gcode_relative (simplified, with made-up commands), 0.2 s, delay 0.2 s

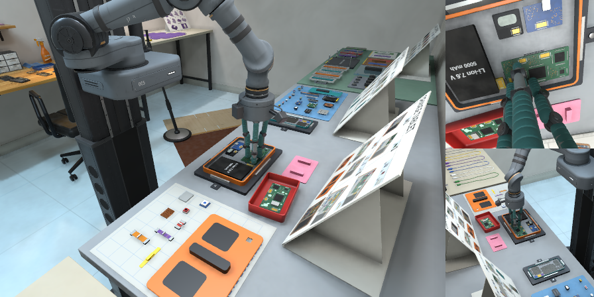R 487 93 34, 0 0 -100, -50 87 0, 28. Base. Camera 800 -539 488, -48 71 -52, 83 55 -2

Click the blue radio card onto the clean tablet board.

G91 G1 X-2.8 Y-28.3 Z20.6 A0.0 B-0.1 C10.5 S28.1
